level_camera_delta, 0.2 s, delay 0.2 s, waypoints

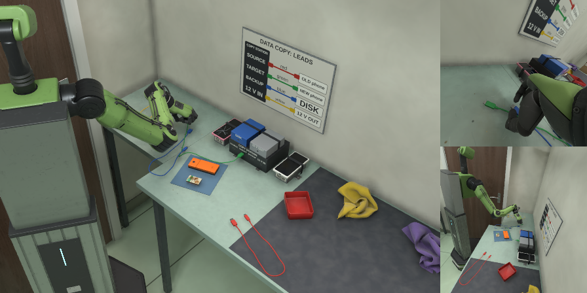R -139 1270 1663, 8 98 16, 99 -6 -10, 8, tips 18 30 107, 18 64 108, 6 44 74, -10 40 66. Base. Camera 1305, 1 65 76, 100 -1 0

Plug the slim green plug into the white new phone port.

R509516521495497504499t500500500i500500500m500500500r500500500 B500500500
